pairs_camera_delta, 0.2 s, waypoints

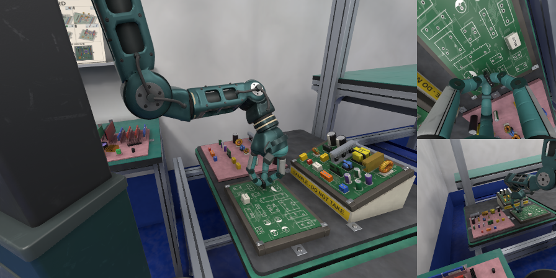R 161 117 562, 1 91 41, -69 -29 66, 5, tips 0 -8 152, 14 8 153, -7 4 152. Base. Camera 334, -6 -91 -40

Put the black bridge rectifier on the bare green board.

position x=+0 y=+1 z=+0 grip=-5 thumb thumb_x=+0 thumb_y=+7 thumb_z=-4 index index_x=-13 index_y=-8 index_z=-7 middle middle_x=+11 middle_y=-6 middle_z=-6 | base forward=+0 left=+0 turn_left=+0.0
